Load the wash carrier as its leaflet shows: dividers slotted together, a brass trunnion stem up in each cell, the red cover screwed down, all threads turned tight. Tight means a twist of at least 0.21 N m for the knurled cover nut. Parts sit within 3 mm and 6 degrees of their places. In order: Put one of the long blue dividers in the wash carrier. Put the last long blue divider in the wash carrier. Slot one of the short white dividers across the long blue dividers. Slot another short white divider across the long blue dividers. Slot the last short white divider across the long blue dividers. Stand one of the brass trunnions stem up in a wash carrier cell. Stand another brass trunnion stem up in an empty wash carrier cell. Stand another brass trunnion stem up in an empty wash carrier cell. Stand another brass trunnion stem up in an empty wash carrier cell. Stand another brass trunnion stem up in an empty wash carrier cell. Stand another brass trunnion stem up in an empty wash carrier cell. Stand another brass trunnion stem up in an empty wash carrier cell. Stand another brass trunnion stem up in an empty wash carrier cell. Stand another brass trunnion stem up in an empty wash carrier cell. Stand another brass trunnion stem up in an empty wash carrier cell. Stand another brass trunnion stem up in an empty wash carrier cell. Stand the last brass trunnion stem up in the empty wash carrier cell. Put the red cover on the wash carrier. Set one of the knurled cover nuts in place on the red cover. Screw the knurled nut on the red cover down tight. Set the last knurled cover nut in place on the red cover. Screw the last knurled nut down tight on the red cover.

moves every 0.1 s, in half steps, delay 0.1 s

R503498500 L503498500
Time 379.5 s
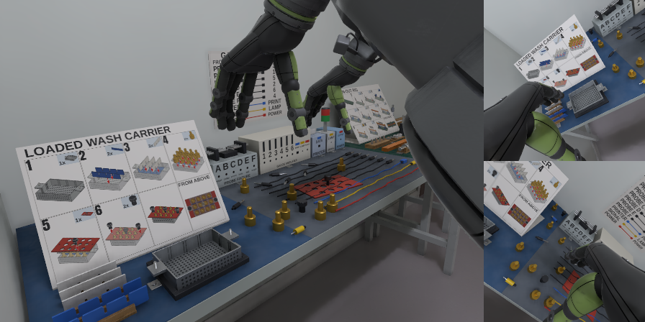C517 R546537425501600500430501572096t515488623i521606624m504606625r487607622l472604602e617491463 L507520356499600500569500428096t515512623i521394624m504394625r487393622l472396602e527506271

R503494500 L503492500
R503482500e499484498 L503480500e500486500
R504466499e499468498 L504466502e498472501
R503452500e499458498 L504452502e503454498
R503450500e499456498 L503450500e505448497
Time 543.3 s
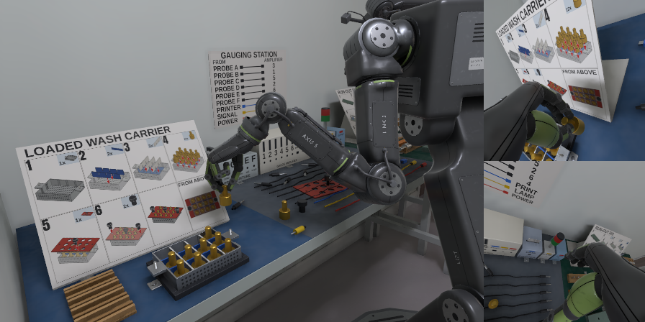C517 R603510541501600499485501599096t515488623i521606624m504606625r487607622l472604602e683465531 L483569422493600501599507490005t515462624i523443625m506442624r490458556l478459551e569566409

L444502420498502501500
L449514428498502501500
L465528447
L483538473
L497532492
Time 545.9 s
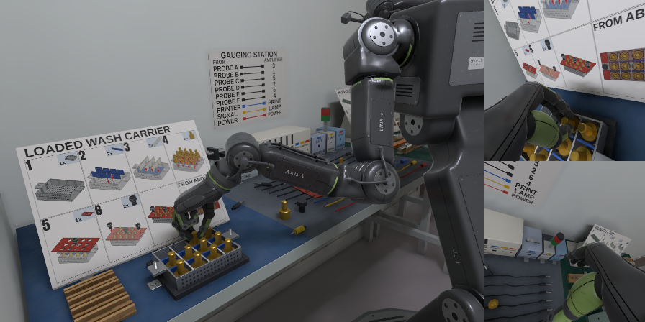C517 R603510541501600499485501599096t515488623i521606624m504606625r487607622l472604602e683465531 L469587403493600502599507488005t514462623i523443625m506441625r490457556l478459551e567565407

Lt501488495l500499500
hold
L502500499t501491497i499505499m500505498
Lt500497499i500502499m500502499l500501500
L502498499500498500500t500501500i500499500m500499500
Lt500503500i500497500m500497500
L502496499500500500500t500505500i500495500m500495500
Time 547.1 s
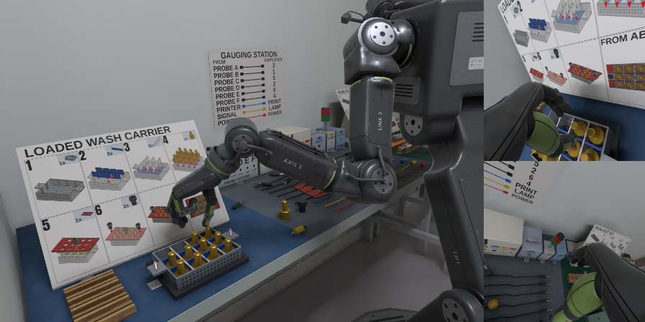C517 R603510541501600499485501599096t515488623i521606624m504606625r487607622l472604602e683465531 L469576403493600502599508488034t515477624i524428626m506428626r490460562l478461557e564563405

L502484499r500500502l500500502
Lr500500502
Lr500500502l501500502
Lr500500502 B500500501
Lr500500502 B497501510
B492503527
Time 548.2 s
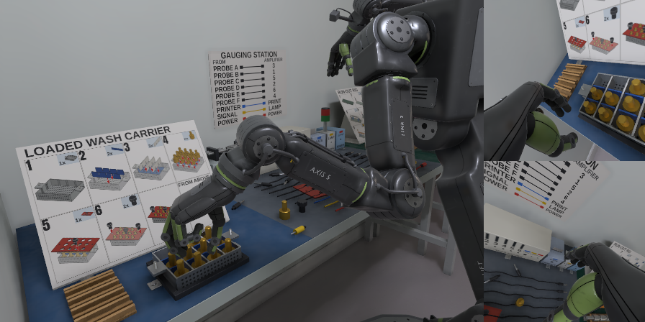C517 R581510523501600500465501594096t515488623i521606624m504606625r487607622l472604602e662465530 L478575361493600501599507509034t515477624i524429626m507429626r490460566l479461560e570562381

B492503527
hold
hold
hold
hold
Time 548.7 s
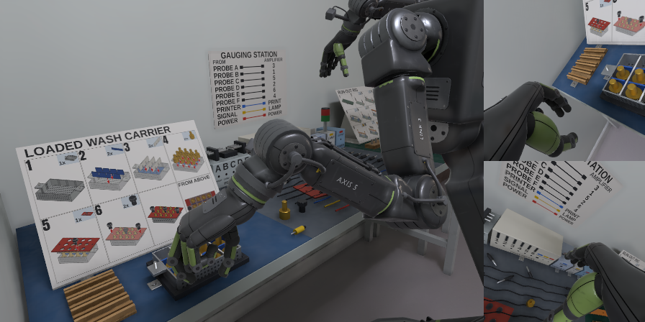C517 R578511520501600499461501592096t515488623i521606624m504606625r487607622l472604602e657465530 L482574353492600500599507513034t515477624i524429626m507429626r490460566l479461560e573563376

hold
hold
hold
hold
hold
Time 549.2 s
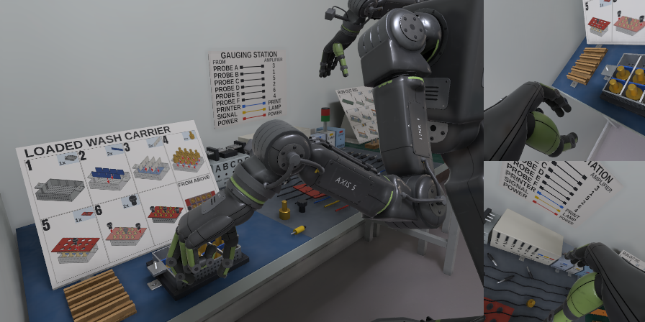C517 R577510519501600499460501592096t515488623i521606624m504606625r487607622l472604602e657465529 L482574352493600501599507513034t515477624i524429626m507429626r490460566l479461560e572563376

hold
Le491506511
Le469518539
Le449524563
Le439520573
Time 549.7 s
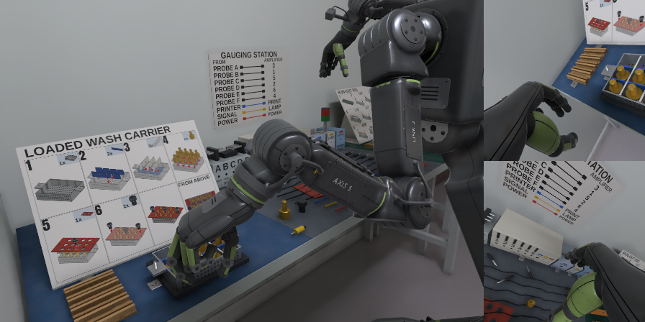C517 R577510519501600499460501592096t515488623i521606624m504606625r487607622l472604602e657465529 L482574352492600501599508513034t515477624i524429626m507429626r490460566l479461560e566566384

L501498502e436514572
L501498502e434506569
Le432498567
Le430488564
Le431482561
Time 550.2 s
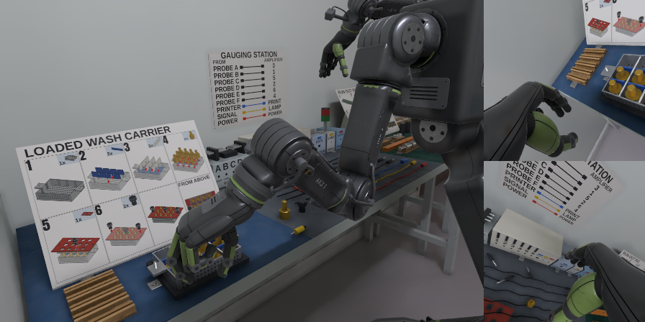C517 R577510519501600499460501592096t515488623i521606624m504606625r487607622l472604602e657465529 L482574352492600501599508514034t515477624i524429626m507429626r490460566l479461560e548567403

L501498502e430476557
Le429468552
Le431460548
Le432454543
Le434450539
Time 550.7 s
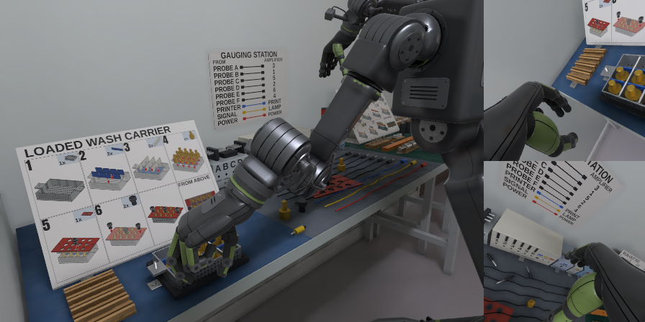C517 R577510519501600499460501592096t515488623i521606624m504606625r487607622l472604602e657465529 L482574352492600500599508514034t515477624i524429626m507429626r490460566l479461560e529557417

L503498500e437444532
L503496500e439438528
Le442434521
Le450438516
L502498499
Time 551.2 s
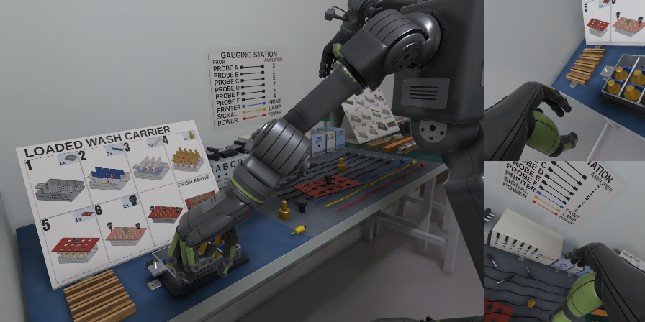C517 R577511519501600499460501592096t515488623i521606624m504606625r487607622l472604602e657465529 L482574352492600500599508514034t515477624i524429626m507429626r490460566l479461560e515544424

hold
hold
hold
Le515522494
Le538550485
Le553562478
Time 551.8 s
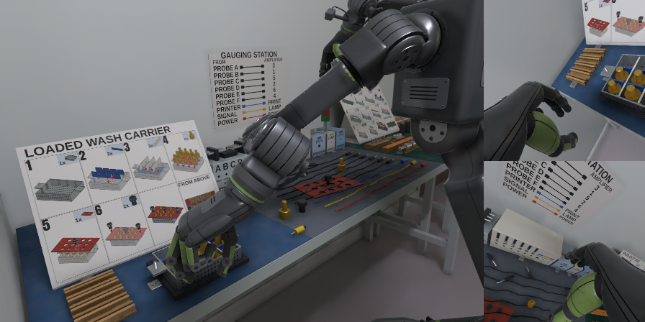C517 R577511519501600499460501592096t515488623i521606624m504606625r487607622l472604602e657465529 L482574352492600500599508514034t515477624i524429626m507429626r490460566l479461560e516545423

Le558560471
L503498498e560556467
Le561552462
Le563546458
Le565540454
